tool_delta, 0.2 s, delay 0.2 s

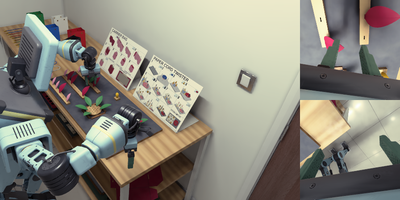R -20 854 739, 0 100 0, 25 0 -97, 110. L -287 959 1390, -2 100 9, 92 -2 38, 40. Base. Camera 1062, 5 61 79, 100 -9 0

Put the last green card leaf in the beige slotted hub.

R500500500 L568525506491502586500
